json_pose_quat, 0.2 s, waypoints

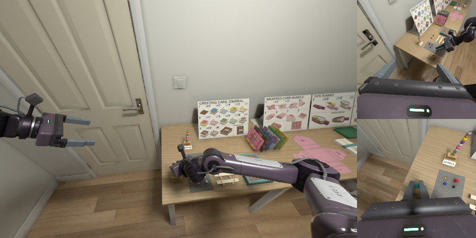R 476 -47 155, 60 26 -76, 40 -91 0, 14. L 497 278 419, 39 -68 -62, -88 -47 -5, 110. Base. Camera 140 -10 735, 77 -11 -63, -14 -99 0
{"right": {"position": [0.476, -0.047, 0.155], "rotation": [0.070, -0.916, -0.195, -0.343], "gripper": 0.014}, "left": {"position": [0.497, 0.278, 0.419], "rotation": [0.205, 0.766, -0.474, 0.383], "gripper": 0.110}, "base": [0.000, 0.000, 0.000]}

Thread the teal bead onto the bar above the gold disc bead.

{"right": {"position": [0.476, -0.047, 0.133], "rotation": [0.074, -0.916, -0.193, -0.344], "gripper": 0.000}, "left": {"position": [0.497, 0.277, 0.419]}}
